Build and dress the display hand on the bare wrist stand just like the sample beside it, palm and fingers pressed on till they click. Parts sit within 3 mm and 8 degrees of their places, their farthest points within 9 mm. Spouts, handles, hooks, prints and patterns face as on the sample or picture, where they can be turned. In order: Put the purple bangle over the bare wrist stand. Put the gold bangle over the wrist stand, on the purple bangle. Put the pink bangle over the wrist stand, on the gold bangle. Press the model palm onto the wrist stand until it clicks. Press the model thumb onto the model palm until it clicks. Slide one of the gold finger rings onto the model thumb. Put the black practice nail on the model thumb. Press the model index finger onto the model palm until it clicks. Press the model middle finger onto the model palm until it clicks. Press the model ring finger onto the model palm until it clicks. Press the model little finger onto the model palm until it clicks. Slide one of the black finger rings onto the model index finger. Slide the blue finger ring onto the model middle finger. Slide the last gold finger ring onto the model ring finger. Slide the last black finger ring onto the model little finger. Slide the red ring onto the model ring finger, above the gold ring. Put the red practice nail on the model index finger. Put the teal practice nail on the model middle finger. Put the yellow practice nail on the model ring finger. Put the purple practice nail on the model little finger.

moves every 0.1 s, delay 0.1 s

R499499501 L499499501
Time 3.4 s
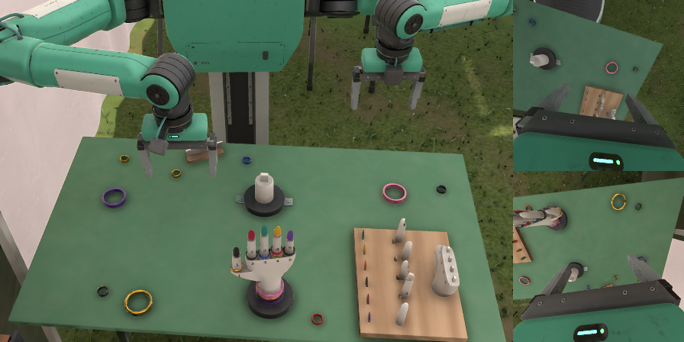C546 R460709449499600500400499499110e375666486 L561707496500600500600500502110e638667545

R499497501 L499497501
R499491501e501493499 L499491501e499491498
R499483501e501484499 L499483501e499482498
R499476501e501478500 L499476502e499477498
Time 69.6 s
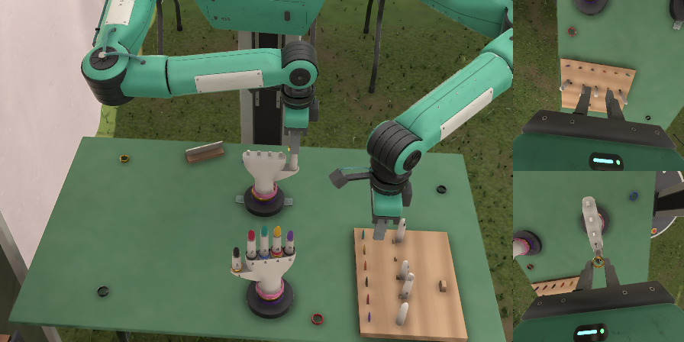C546 R516730488500600500507500600021e424684494 L553732434500600500507500600028e622660494

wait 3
R498499502
hold
hold
R499499501
hold
R499500501
R499508501
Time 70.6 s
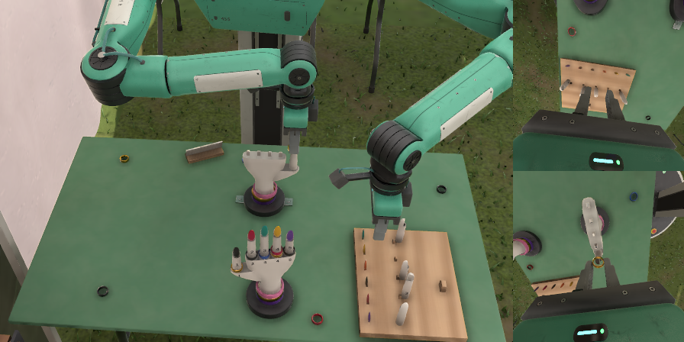C546 R516730488500600500507500600021e423684494 L553732434500600500507500600028e622660494

R500517501
R500524501
R499527502
R499523502500500499500
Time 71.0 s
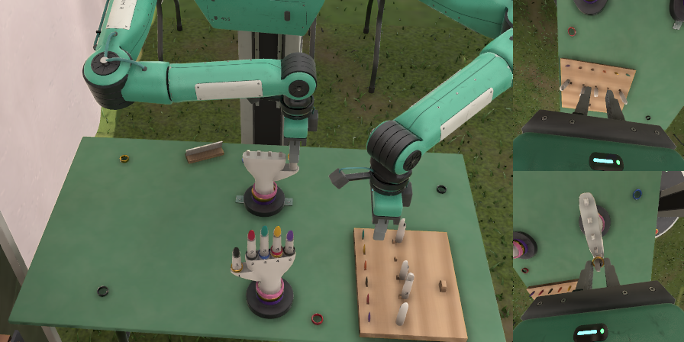C546 R516740488500600500507500600021e423689496 L553732434500600500507500600028e622660494

R498516501500500499510
R498509501500501500509
hold
hold
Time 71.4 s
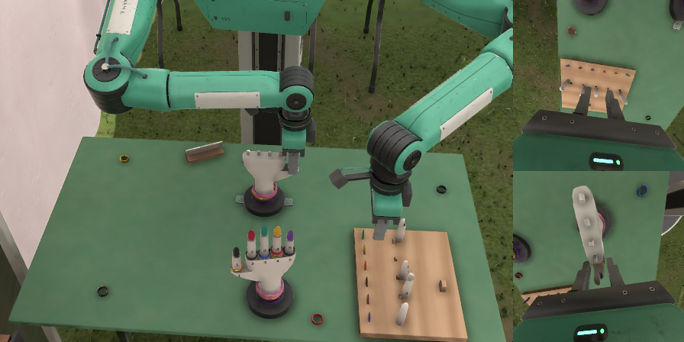C546 R516745488500600500508500600030e423692497 L553732434500600500507500600028e622660494

hold
R499499501
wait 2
R499489501 L499496501500497500500
R499478501 L499495501500494500500
R500469501 L499499500500489500500
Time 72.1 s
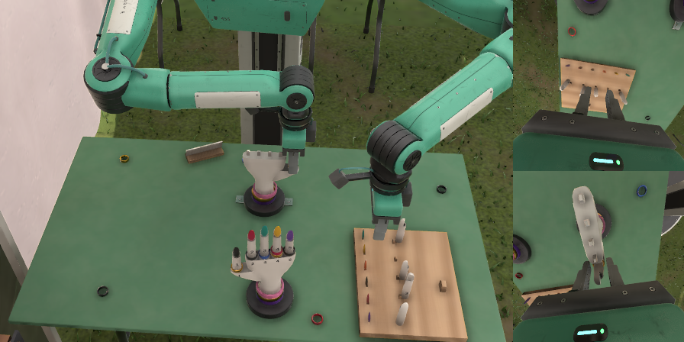C546 R516742488500600500508500600030e422689496 L553731434500600500504500600028e622660494

R500465501 L499505499500484500490
R497468502 L498508499500482500500
R491475502 L498509499499481500500
R477481503 L498509499499481500500
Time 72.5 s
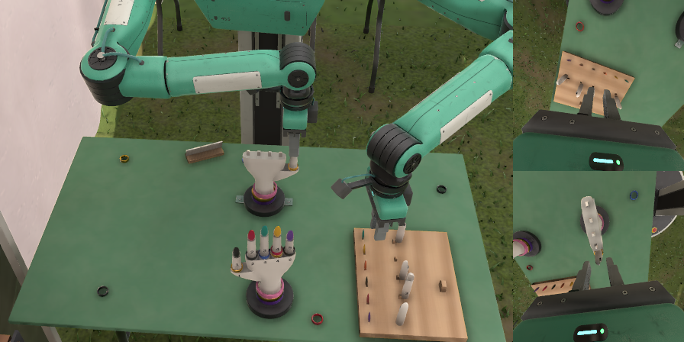C546 R515728488500600500508500600030e421683494 L552734433500600500481500598018e621661493

R464486505 L498509499500482500500
R454491506 L498509499500482500500
R450494507 L498509499500481499500
R448497508 L499509499499481499500
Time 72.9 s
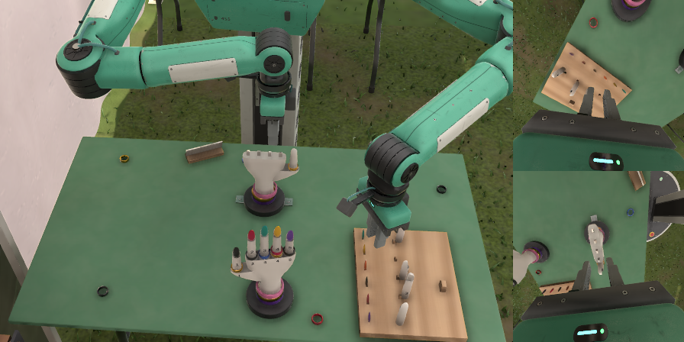C546 R499723490501600499508501600030e404681498 L552738432500600500454500589018e620664492

R448498507 L499510499499482500500
R449500507 L499510499500482500500
R449500507 L499510498500481500500
R448501507 L498510498499481500500
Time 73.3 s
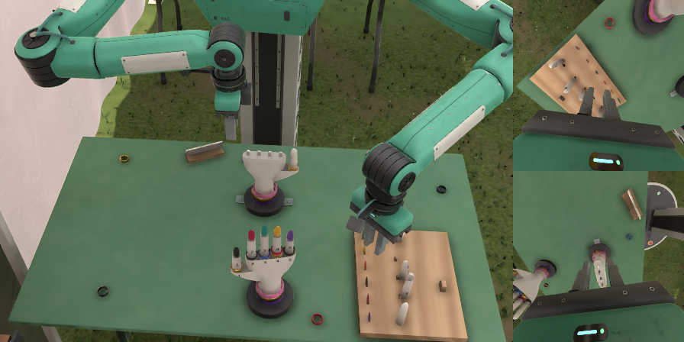C546 R477723493501600499508501600030e382680509 L552743431500600500431500572018e619666491

R448502507 L499510499499482500500
R448503507 L499510499500482500500
R449503507 L499510499500481500500
R450504507 L499510499499481500500
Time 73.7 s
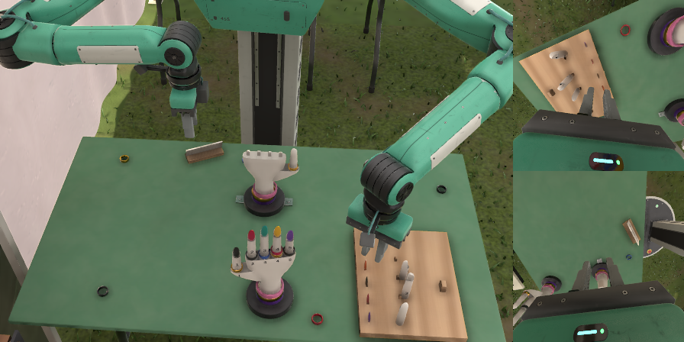C546 R454724496500600499508501600030e363679525 L551748430500600500413500550018e617669490

R450506507 L499510499499482500500e494504496
R450507507 L499510499500482500500e493502495
R452508506 L499511499500482500500e493506496
R458510505 L499510499499484500500
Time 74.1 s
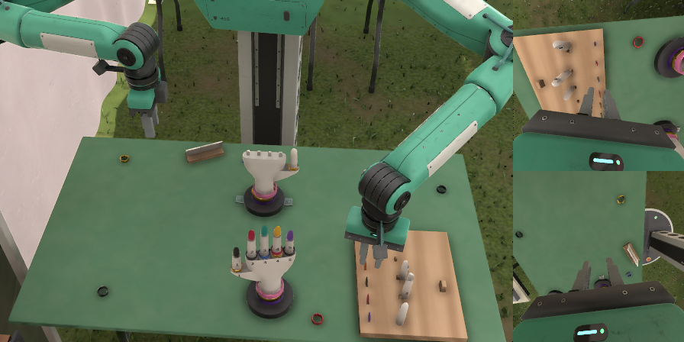C546 R432727499500600500508500600030e348676545 L551753429500600500403500523018e616671489

R466512504500500500500 L500510499499486500500
R479514503 L500511500500491500500
R490512502 L500510500500495500500
R496507501 L500507500
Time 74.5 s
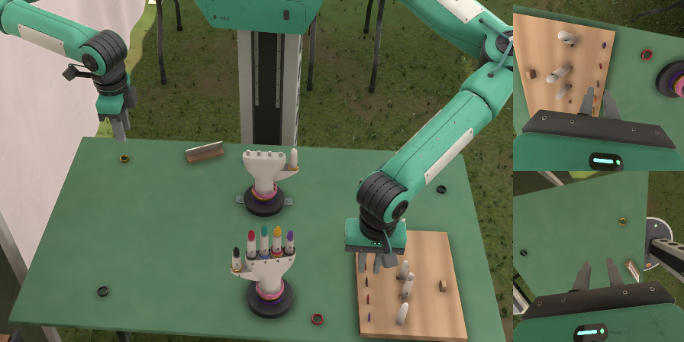C546 R419733500500600500507500600030e343676556 L550758428500600500400500506018e614673489

L501504501
hold
hold
R501499501
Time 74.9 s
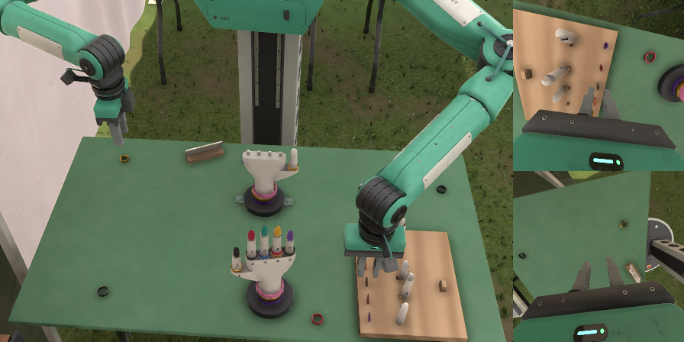C546 R418734500500600500507500600030e343676556 L550760428500600500400500505018e614674489

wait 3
R501499501
hold
R501499501
hold
hold
L501505501
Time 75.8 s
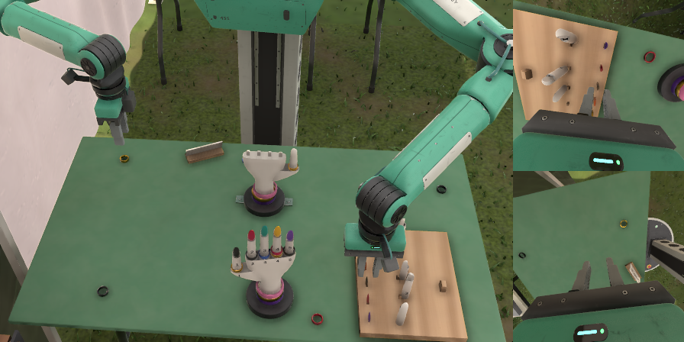C546 R419734500500600500507500600030e343676556 L550760428500600500400500505018e614674489

L501510501
L500511501
L500509501
L500505501
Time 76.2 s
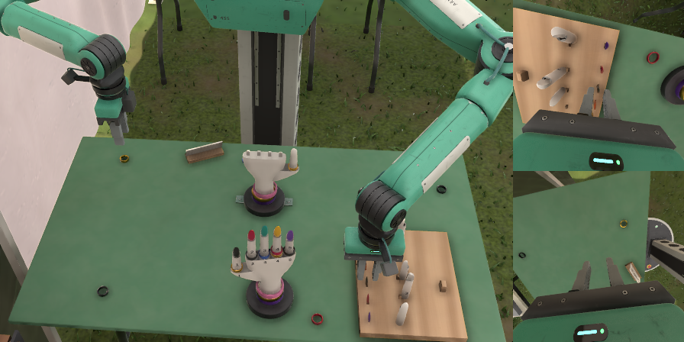C546 R419734500500600500507500600030e343676556 L550764428500600500400500505018e613676489

hold
hold
L501499501500500500481
hold
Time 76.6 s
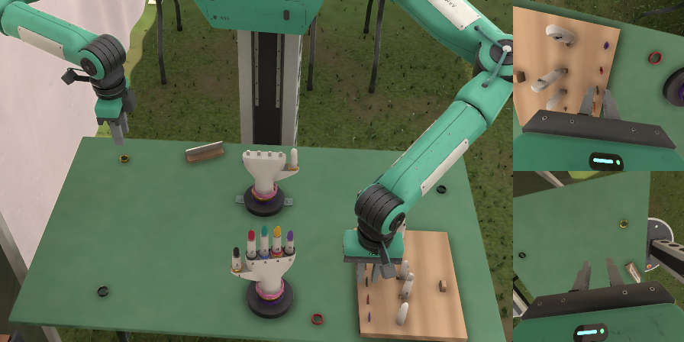C546 R419734500500600500507500600030e343676556 L551765428500600500400500505014e613676489

hold
hold
L500499501
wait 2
L500493501
L500486501
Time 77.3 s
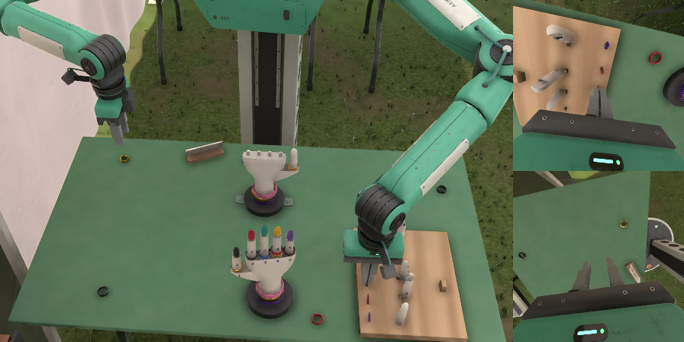C546 R419734500500600500507500600030e343676556 L551765428500600500400500505001e613676489

L500481501
L499478503500501500500
L494473510500507500500
L489469518501513500500
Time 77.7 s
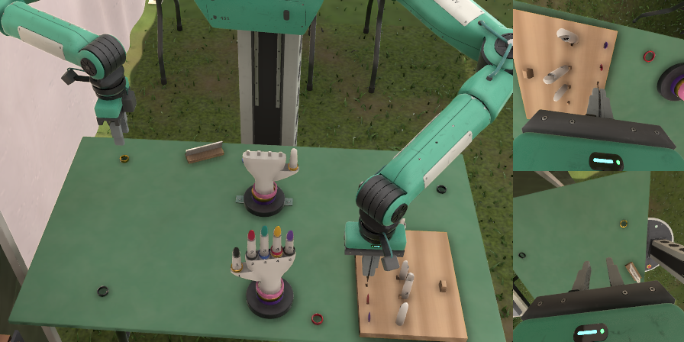C546 R419734500500600500507500600030e343676556 L550756429500600500400500507001e616672490

L484468528501520500500e506484502
L480468535501525500500e504483501
L477469538501528500500
L477471539502529501500
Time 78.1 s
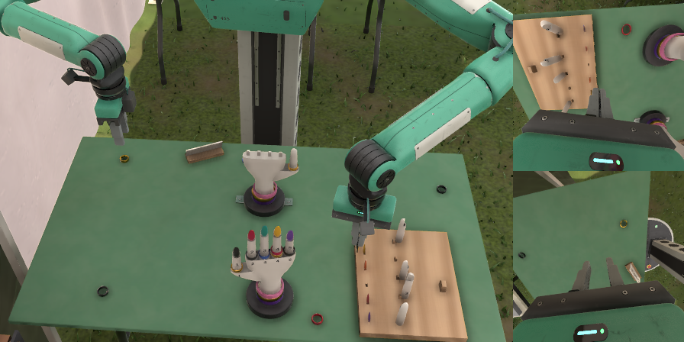C546 R419734500500600500507500600030e343676556 L543742442500600500408500538001e619665491

L476473540502529501500
L476474541502529501500
L475474542502530501500
L475474542502530501500
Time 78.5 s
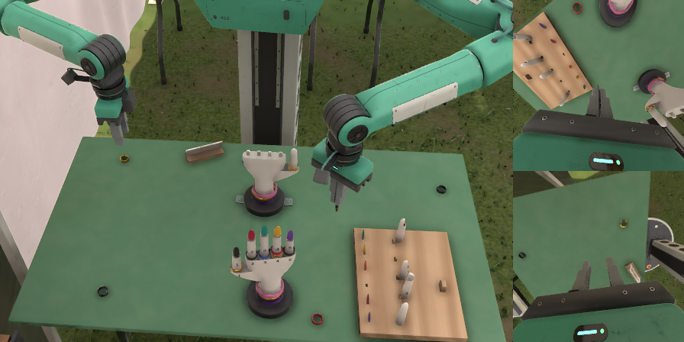C546 R419734500500600500507500600030e343676556 L533731459500600502433498574001e619661491

Re501500498 L475476542502530501500e489488492
L475477542501531501500
L475480541501530501500
L477484539502527501500
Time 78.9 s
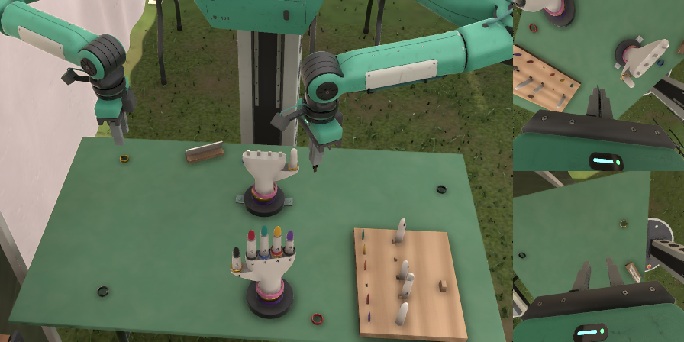C546 R419734500500600500507500600030e343676555 L523721477500600503474497596001e613656487

L482491533502523501500
L487499525501518501500
L492506514501510501500
L497511506
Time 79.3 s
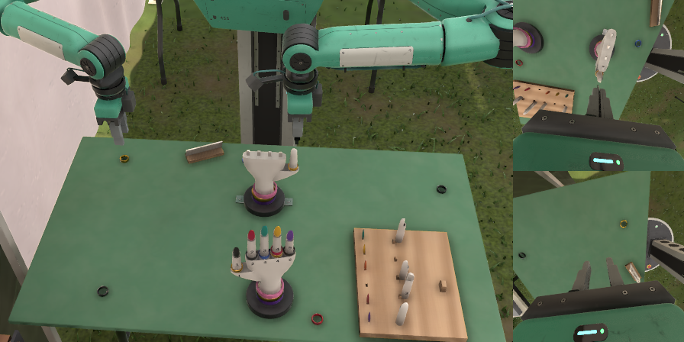C546 R419734500500600500507500600030e343676555 L516719490501600505505495600001e607656484

L500509502
L501505501500500500500
hold
hold
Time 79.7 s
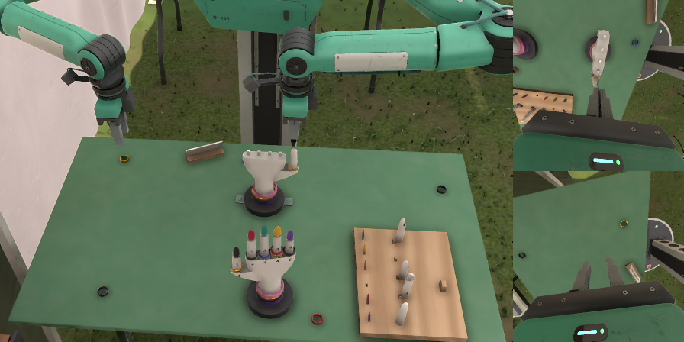C546 R419734500500600500507500600030e343676555 L515722491501600505506495600001e607658483

hold
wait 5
L501501502500500501500
L502504503
L501507502
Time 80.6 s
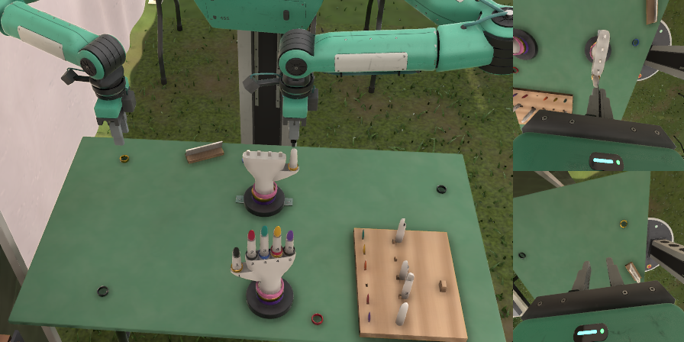C546 R419734500500600500507500600030e343676555 L515723491500600505506495600001e608659484

L500509501
L500508500
L501505500
L502502500
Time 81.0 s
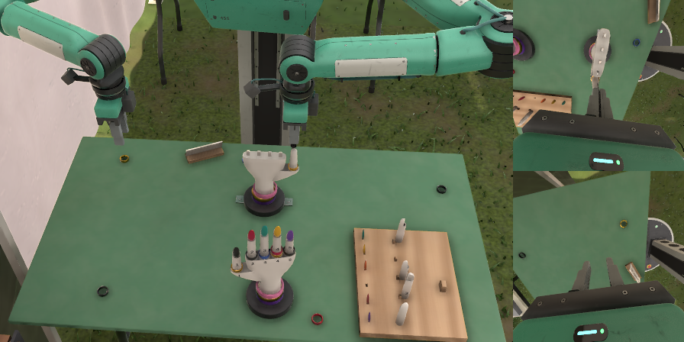C546 R419734500500600500507500600030e343676555 L515726491500600505506495600001e607661484

L502501501e500498500
L502501501
L501501501
L501502501
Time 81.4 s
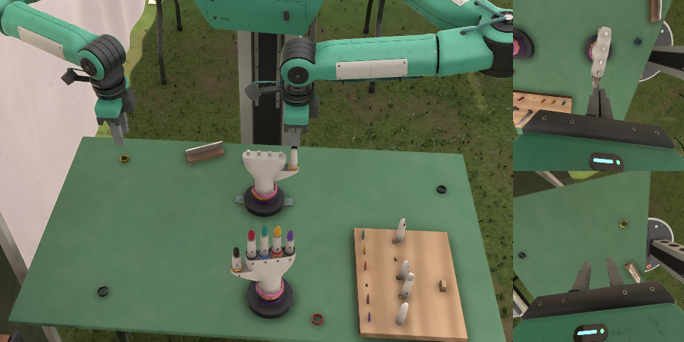C546 R419734500500600500507500600030e343676555 L516727491500600505506495600001e608660484

hold
L501501501
hold
hold
hold
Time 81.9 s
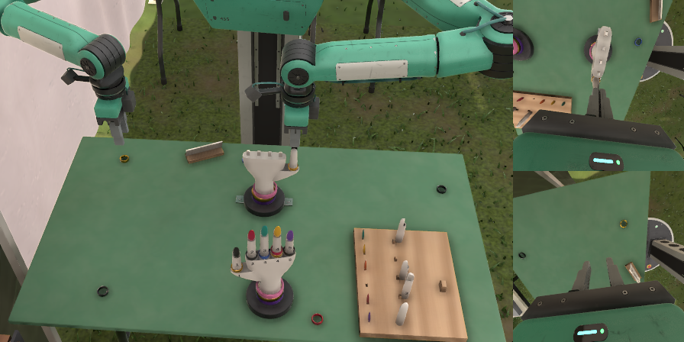C546 R419734500500600500507500600030e343676555 L516728491500600505506495600001e608661484

L501502501
L500505501
hold
hold
L501501501
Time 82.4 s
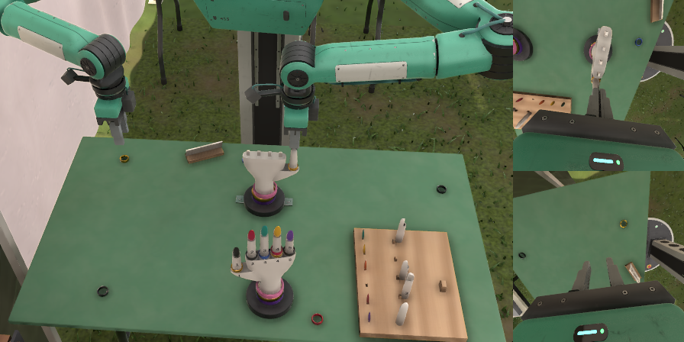C546 R419734500500600500507500600030e343676555 L516729491500600505506495600001e608661484

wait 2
L501502501
L501503501
L501506501
L501509501
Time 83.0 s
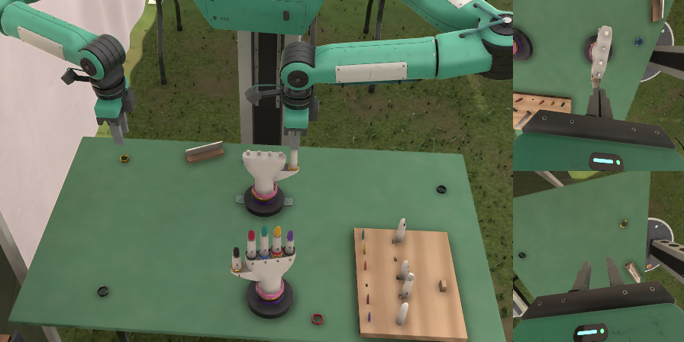C546 R419734500500600500507500600030e343676555 L516730491500600505506495600001e608662484

L501508501
R501500500 L501508501501500500500
hold
hold
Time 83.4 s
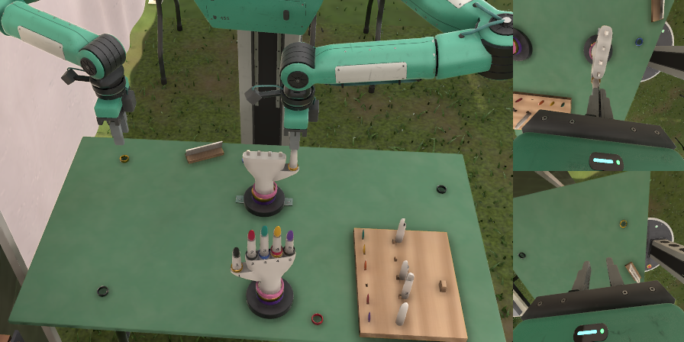C546 R419734500500600500507500600030e344676555 L516730491500600506506494600001e608662484

L501504501
L501500501500500500512
L501499501
hold
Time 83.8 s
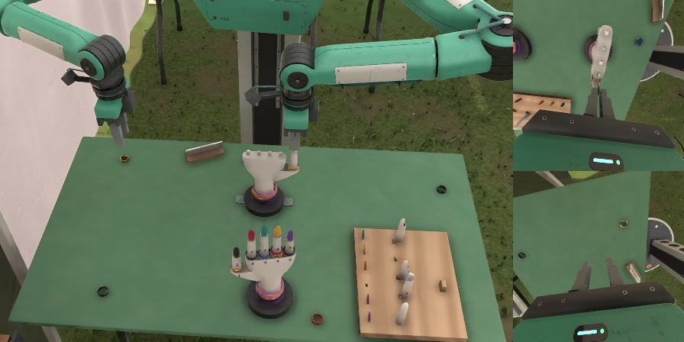C546 R419734500500600500507500600030e344676555 L516730490500600506506494600013e608662484

hold
L500497502
L500491501
L501484499
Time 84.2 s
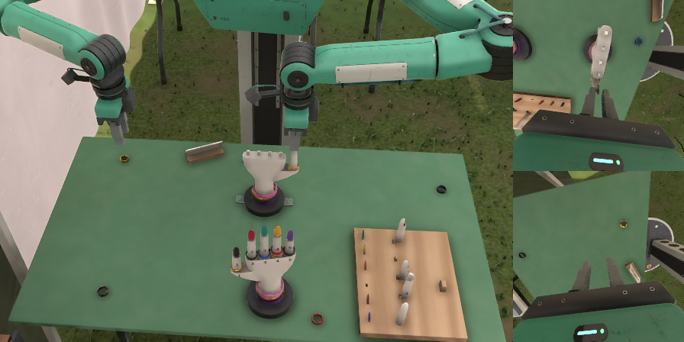C546 R419734500500600500507500600030e343676555 L516728491500600506506494600013e608661484

L505483493500499500500
L510486485500498500519
L517492474499496500500
L524498464499495500500e516497511
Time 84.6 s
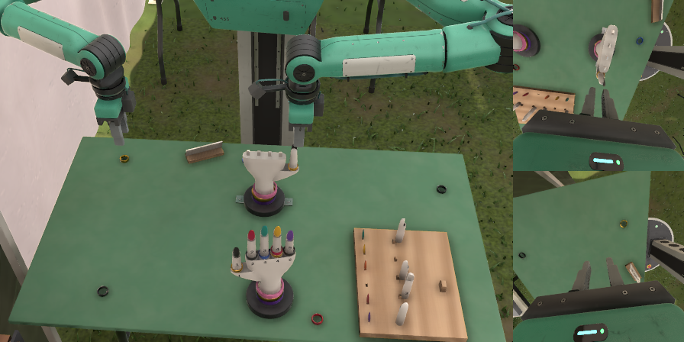C546 R419734500500600500507500600030e343676555 L519722484500600505503495600032e612658486

Re501502499 L527503459499494499500e516498511
L528505458499494499500e512500509
L527507457499494500500
L527507457499494500500
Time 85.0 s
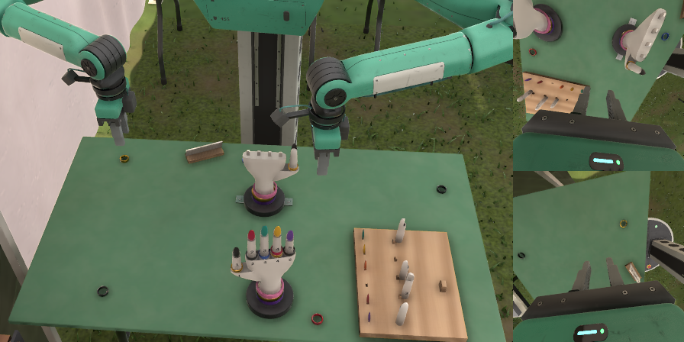C546 R419734500500600500507500600030e344677555 L530724465500600505494495600032e619658491

L527509458498494499500
L527509458498495499500
L527510458499495500500
L527511458499494500500
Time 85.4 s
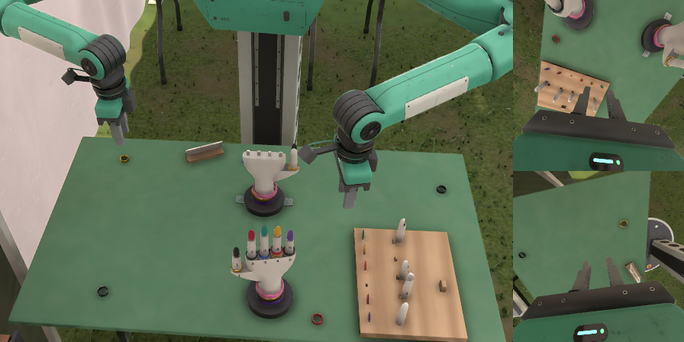C546 R419734500500600500507500600030e344677555 L542728446499600503485497599032e621660492

L526512459498494499500e495502496
L526512459498494499500
L525512459498494499500
L525513459498495500500
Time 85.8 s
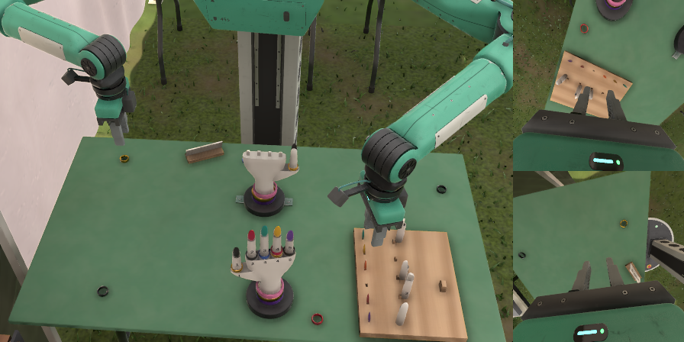C546 R419734500500600500507500600030e344677555 L553734427500600502476498597032e618662490

L525515460498495500500
L523517463499495500500
L519518469499495500500
L514518476499496499500
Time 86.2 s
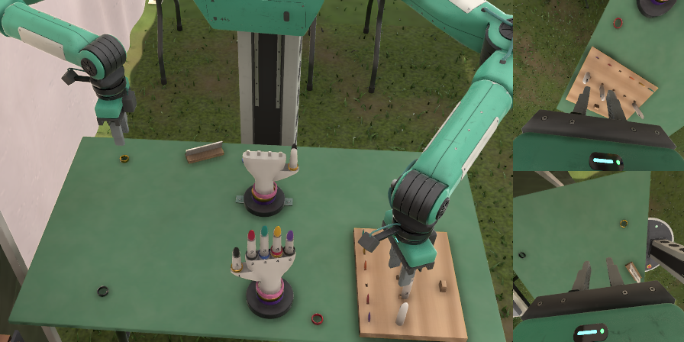C546 R419734500500600500507500600030e343677555 L562742410499600501469499595032e612667487

L508516487
L502514496
L500509500499500500500
L500504501
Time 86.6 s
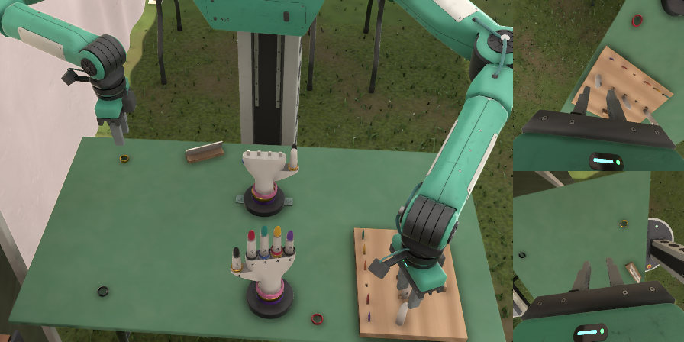C546 R419734500500600500507500600030e343677556 L565748406500600501467499594032e609670485

L500501501
hold
hold
hold
L499510501
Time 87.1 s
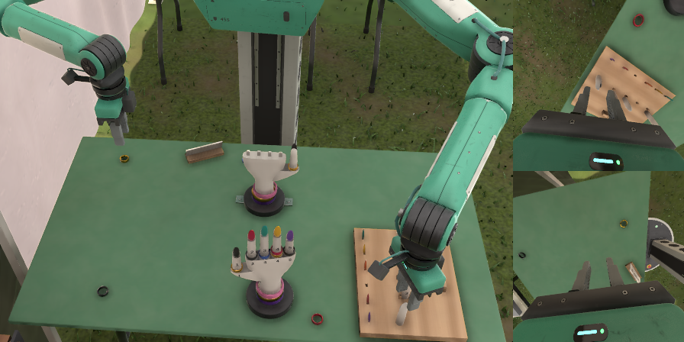C546 R419734500500600500507500600030e343677556 L565749406500600500467500594032e609670485

L499521501
L499528501
L500529501
L500524501
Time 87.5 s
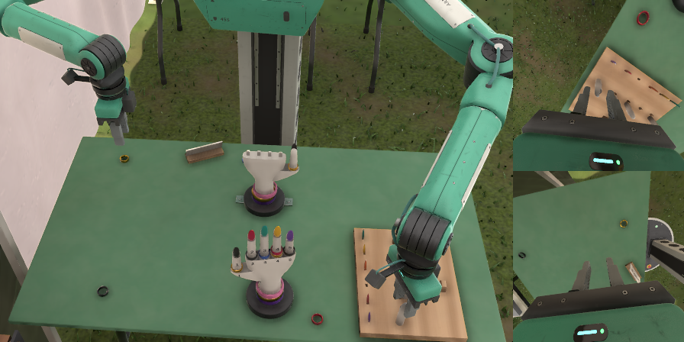C546 R419734500500600500507500600030e343677555 L564758406500600501467499594032e606676484

L500516501
L500507501
hold
hold
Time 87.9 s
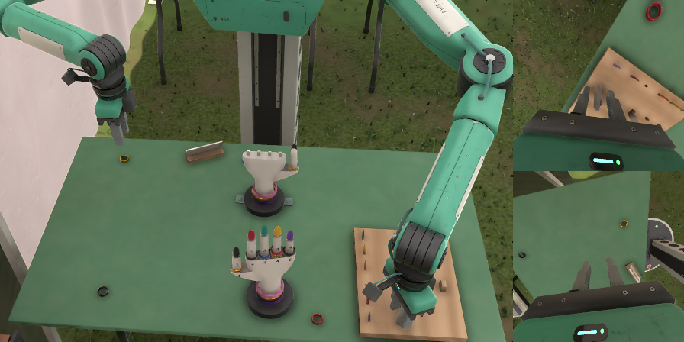C546 R419734500500600500507500600030e343677555 L564765406500600500467500594032e605679484

L501499501499500500468
hold
L500499501500500500500
hold
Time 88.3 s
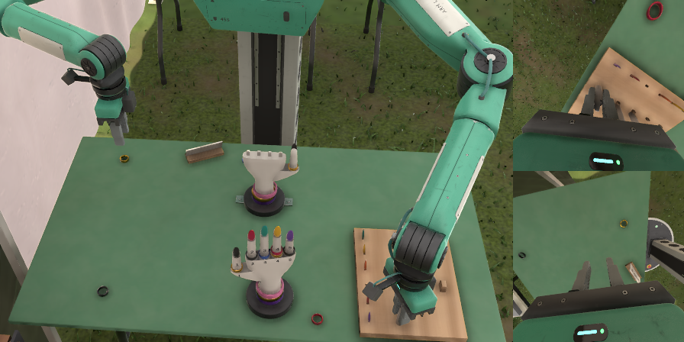C546 R419734500500600500507500600030e343677556 L564765406500600500467500594014e605679484

hold
hold
L500490502
L498481503
L490475508500501500500
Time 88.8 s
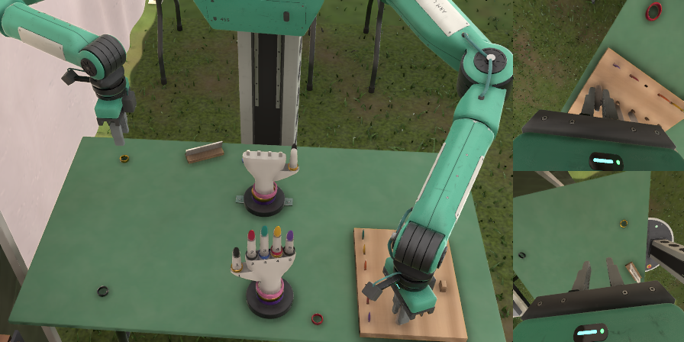C546 R419734500500600500507500600030e343677556 L564762406500600500467500594014e606677484

L479474515500503500500
L469473523500504500500e503484499
L464474529500505500500
L463475533501505501500
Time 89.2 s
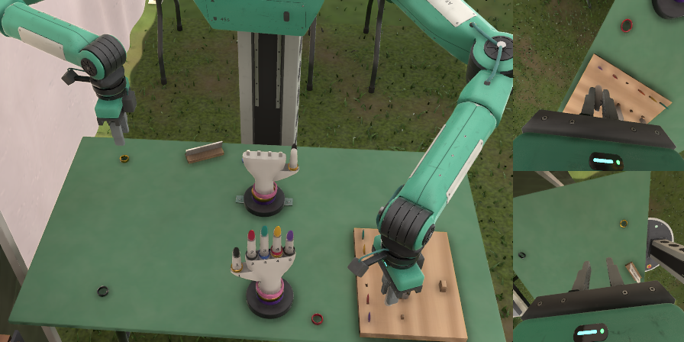C546 R419734500500600500507500600030e343677556 L554751413500600499471501596014e609670485

L464477535501505501500
L465478537500506500500
L466478538500506500500
L467479540501506501500
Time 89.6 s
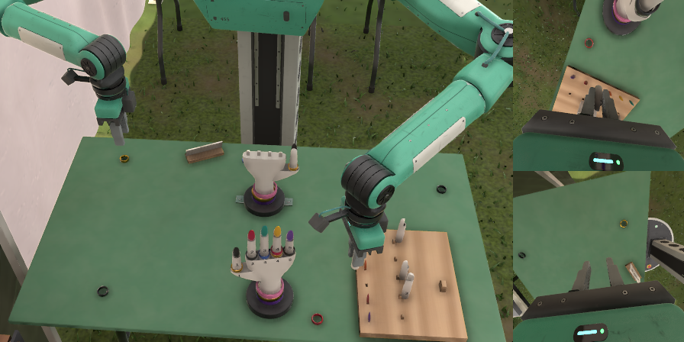C546 R419734500500600500507500600030e344677555 L539741429500600499480501598014e611665486

L468479541501506501500
L469480543501506500500e494491496
L471480544500506500500e492489495
L473481545500506500500e492490495
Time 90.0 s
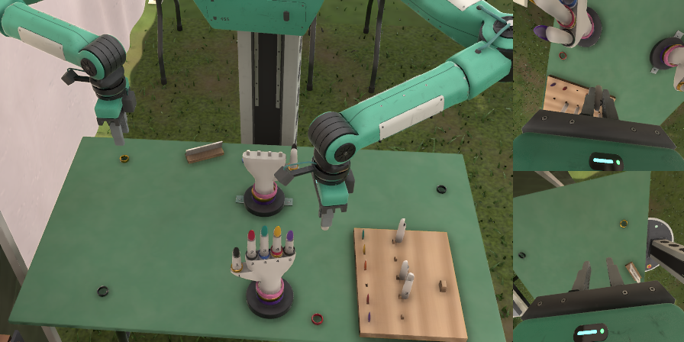C546 R419734500500600500507500600030e344676555 L525733448500600500489500599014e609661485

L474483546501505501500
L476483547501505501500
L478485549501506500500
L480487549500506500500
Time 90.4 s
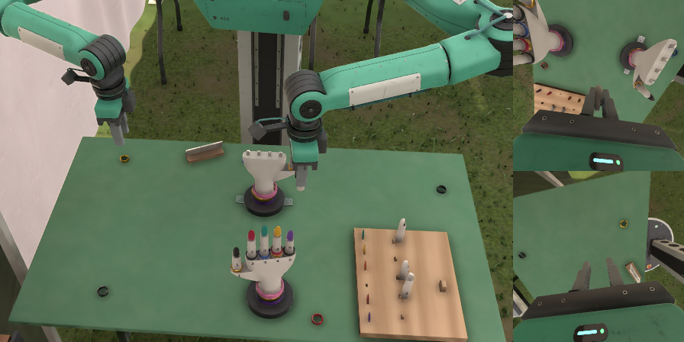C546 R419734500500600500507500600030e344677555 L515725468500600500497500600014e605658482

L483489547500506500500e486494493
L487494541501505500500e487497493
Re500499499 L491500533501503500500e490501496
L496508520501502501500e494506497
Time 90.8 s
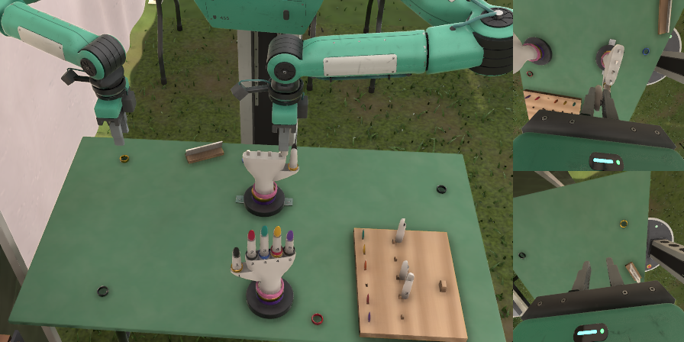C546 R419734500500600500507500600030e344676555 L508722487500600500505500600014e600657480

Re500504499 L499512509e497507499
L501508503500500500500e499505499
L501505502e499505499
Le500501499
